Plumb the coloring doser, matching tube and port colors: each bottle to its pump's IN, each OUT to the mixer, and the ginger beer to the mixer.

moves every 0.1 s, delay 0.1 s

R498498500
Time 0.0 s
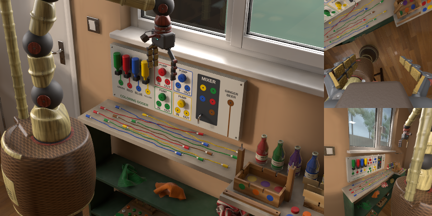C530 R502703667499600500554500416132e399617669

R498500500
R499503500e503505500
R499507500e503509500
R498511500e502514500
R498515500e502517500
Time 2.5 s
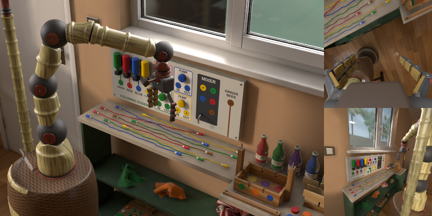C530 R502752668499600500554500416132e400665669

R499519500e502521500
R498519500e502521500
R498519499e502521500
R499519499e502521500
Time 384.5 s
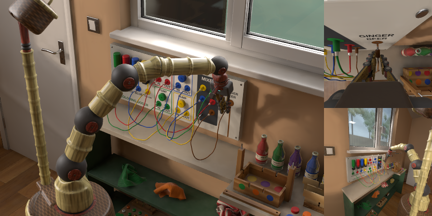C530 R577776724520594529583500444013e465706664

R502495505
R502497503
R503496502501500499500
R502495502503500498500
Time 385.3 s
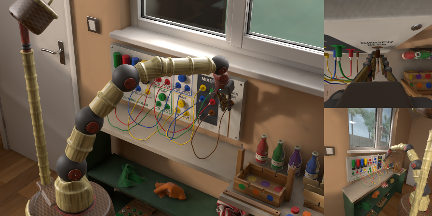C530 R578773725523591534582501443013e463704663

R500490501506500496500
R500495501504500497500
R501499501
hold
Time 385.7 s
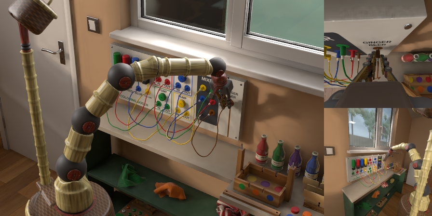C530 R578771725527588540583500444013e461703661

hold
hold
hold
hold
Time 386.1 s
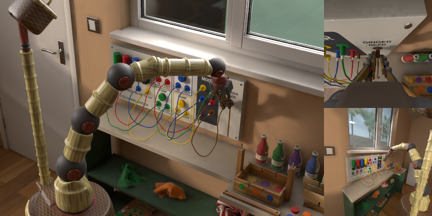C530 R578771725527588540583500444013e461703661

R500500501500500500490
hold
hold
hold
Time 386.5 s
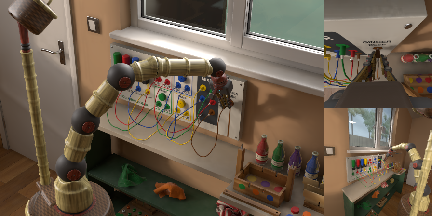C530 R578771725527588540583500444013e461703661

hold
hold
R500499501
hold
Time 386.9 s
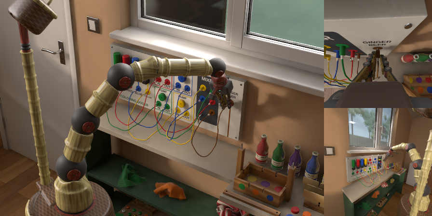C530 R578771725527588540583500444012e461703661

hold
R500499501501499498500
R501499501
R501499502501499499500
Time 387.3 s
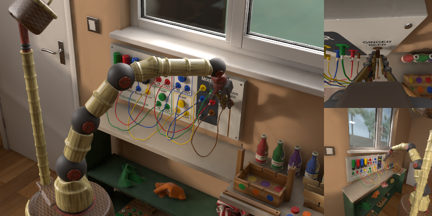C530 R578771725528587541583500445012e461703660

R502498504502499501500
R504498506
R505498508502500501500
R506498510502501501500
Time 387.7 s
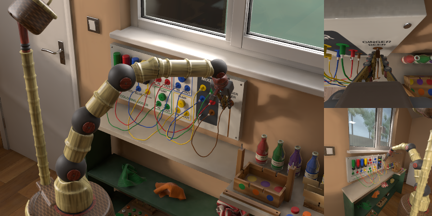C530 R578772725525587542584502446012e463704661

R507499511504501501500
R509499513505501500500
R510499515505501500500
R510500515505501501500
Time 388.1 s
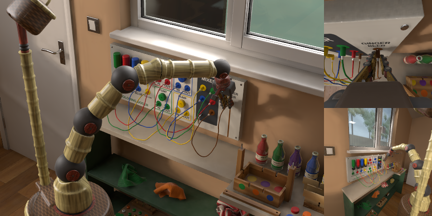C530 R579772726521587545584508446012e467707662

R509500513506502501500
R504500506
R500499501
R499499500
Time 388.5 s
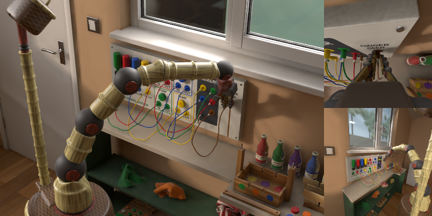C530 R579772727519586548583512446012e467706661

R498499499
R498498499501500500500
hold
hold
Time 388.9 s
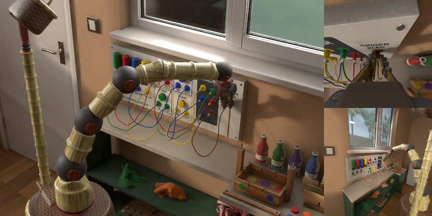C530 R579772727519585549583513446012e466706660

hold
R498498499500500500510
R498498499500500500508
hold
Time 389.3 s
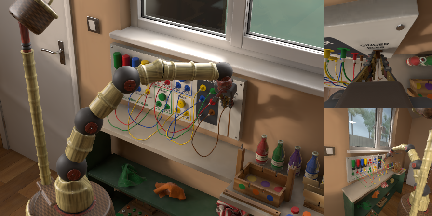C530 R579772727519585549583513446012e466706660

hold
hold
R500499499
R499498498
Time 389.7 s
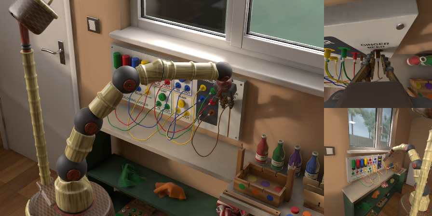C530 R579772727519585549583513446020e466706660

R496493493
R491486488
R483479485499500499500
R476474488498500498500
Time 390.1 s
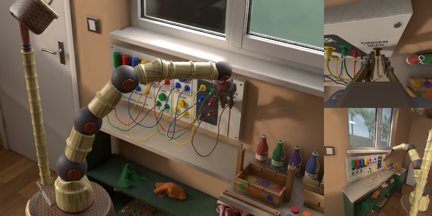C530 R577769723520585549583512446020e461702657

R468471499496501498500
R464472510495501498500
R463474517494501497500
R465478520495501497500
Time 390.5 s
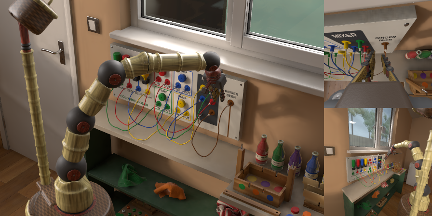C530 R563757724523587544583506444020e447695656

R476488525496500498500
R489500526497500499500
R501508522498500500500
R505508513
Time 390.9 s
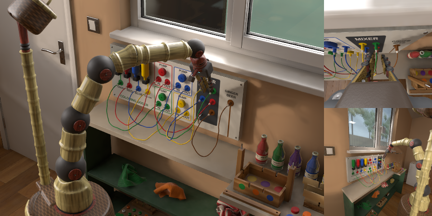C530 R555754735527588539582500443020e444695660

R503504505
hold
hold
hold
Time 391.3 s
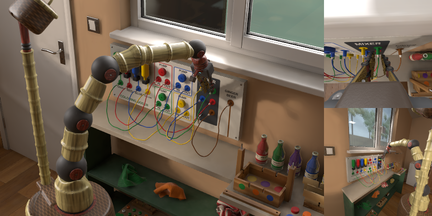C530 R556756737526588539583500444020e445695661

hold
hold
R500498498
hold
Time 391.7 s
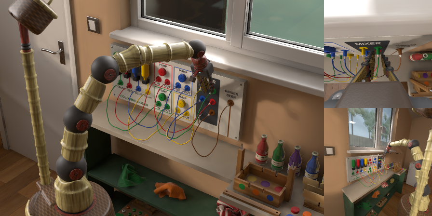C530 R557757737526588539583500444020e446695661

hold
hold
R501503501
R502508503
